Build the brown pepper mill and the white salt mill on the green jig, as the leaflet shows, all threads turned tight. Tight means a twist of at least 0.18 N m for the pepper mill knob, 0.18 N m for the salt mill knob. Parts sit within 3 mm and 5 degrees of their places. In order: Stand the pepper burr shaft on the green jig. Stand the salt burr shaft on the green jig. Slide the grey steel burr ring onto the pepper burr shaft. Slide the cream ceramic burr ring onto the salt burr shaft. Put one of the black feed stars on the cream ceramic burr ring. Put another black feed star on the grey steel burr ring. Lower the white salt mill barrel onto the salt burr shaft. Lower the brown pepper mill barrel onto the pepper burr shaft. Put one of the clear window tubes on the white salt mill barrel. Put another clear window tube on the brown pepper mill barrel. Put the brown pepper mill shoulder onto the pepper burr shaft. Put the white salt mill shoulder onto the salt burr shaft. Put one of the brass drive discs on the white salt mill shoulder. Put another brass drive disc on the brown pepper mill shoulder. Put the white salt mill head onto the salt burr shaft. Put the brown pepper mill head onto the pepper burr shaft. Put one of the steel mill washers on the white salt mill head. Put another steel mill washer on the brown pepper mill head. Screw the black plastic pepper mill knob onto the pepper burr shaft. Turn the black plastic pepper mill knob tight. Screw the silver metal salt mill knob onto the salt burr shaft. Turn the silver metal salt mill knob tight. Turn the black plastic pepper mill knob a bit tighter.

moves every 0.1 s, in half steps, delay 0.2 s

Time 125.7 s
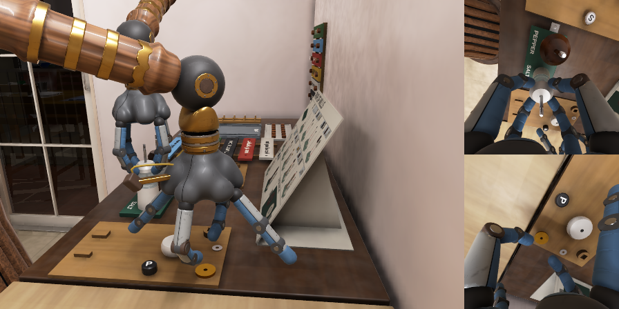C517 R488581381501600500536500593046t500466665i645500659m500532662r355500658e395470350 L449564446500600500559500581045t500531679i532500679m500467679r468500679e443442537

Ri503500497
Rt500500499i504500496
R498506501i504500496 Lt500495498i492500497m500508497r508500497
R498522501 L498498501t500499500i499500500m500501500r501500500
R497536502 Lt500501500i501500500m500499500r499500500
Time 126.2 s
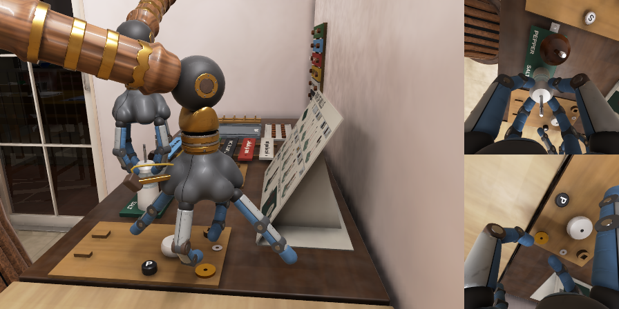C517 R488581381501600500536500593046t500467664i642500661m500532663r354500657e395470350 L449564446500600500559500581045t500531679i532500679m500467679r468500679e443442537

R497542502e515512533 L499496503t500501500i502500500m500499500r499500500
R498538501e516508532 L498486504t500502499i502500499m500498499r498500499
R498524501 L497470502t500503499i502500499m500498499r497500499
R495510503 L497448502t500506500i505500500m500494500r494500500
L498426501m500495500e510458512
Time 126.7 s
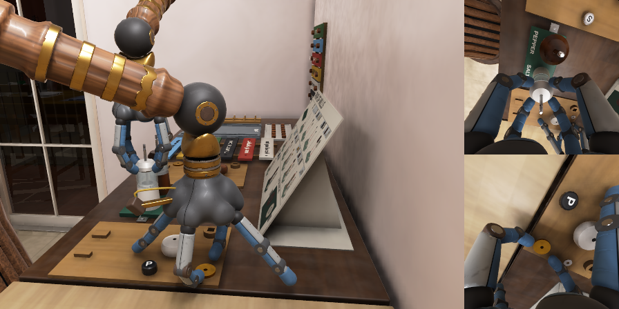C517 R488591381500600500536500593046t500467663i643500661m500533663r354500657e397473356 L449562446500600500559500581050t500534679i535500679m500465679r466500679e444441537

L499422506500498500500m500497500e510454515
R498498501 L499438513500496500500e507464517
L499456534500490500500
L503468563500480500500
L505478588502470499500e488486577
